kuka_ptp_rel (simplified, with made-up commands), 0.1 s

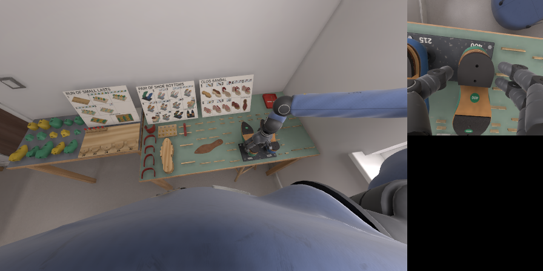R joints 78 61 -114 126 -64 -24 50, 482 -340 138, -1 1 -100, -18 98 1, 76, tips 0 -50 177, 15 49 178, -15 48 178. Torso joints 945. Base. Camera 122 -10 943, 49 0 -87, -1 -100 -1

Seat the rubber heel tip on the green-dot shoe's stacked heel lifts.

PTP_REL {A1 0.28, A2 0.13, A3 0.15, A4 0.30, A5 -0.38, A6 0.20, A7 0.26}
GRIP(77.2)
